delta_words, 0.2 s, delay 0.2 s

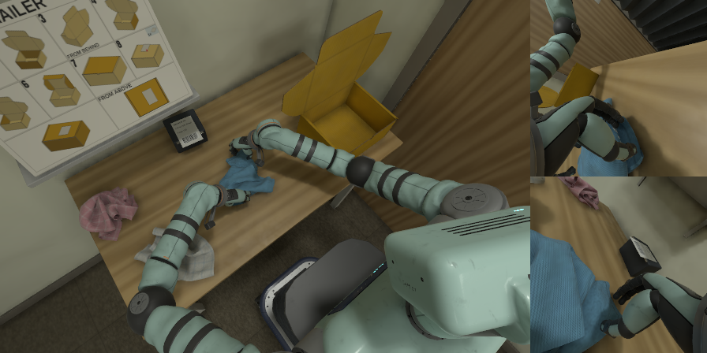R -58 861 484, 0 100 0, -92 0 39, 37, tips 12 14 104, 18 64 106, 3 64 105. L -67 867 309, -5 99 16, -95 0 -33, 37, tips 12 -14 104, 18 -64 106, 4 -64 105. Base. Camera 897, 3 91 42, 100 -3 0

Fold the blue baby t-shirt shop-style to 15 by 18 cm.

R down 6 near 1 open 1t500500500i500500500m500499499 L left 2 down 2 away 7 tipaway 0 open 1t500500500i500500500m500501499
